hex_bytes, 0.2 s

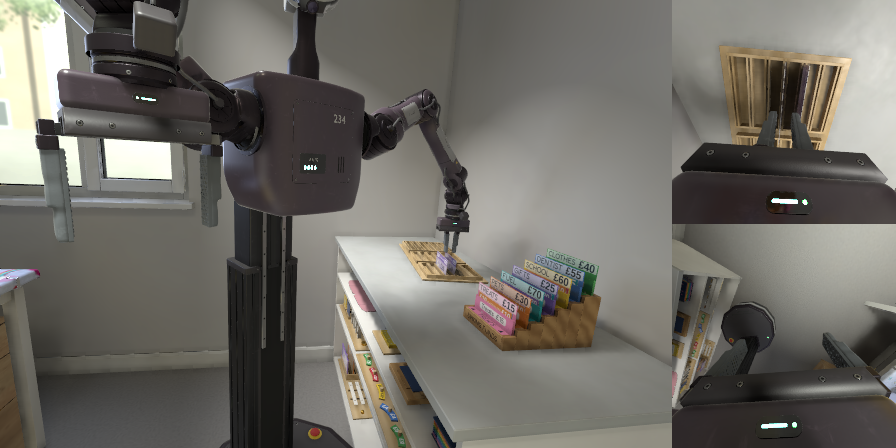R -177 64 307, 0 100 0, -73 0 -68, 110. L 452 317 1224, 0 100 0, -100 0 2, 20. Base. Camera 1198, 1 19 98, 100 -4 0

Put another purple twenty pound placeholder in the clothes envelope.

8008008008008008000007FB7EC88B800800800D16800800800
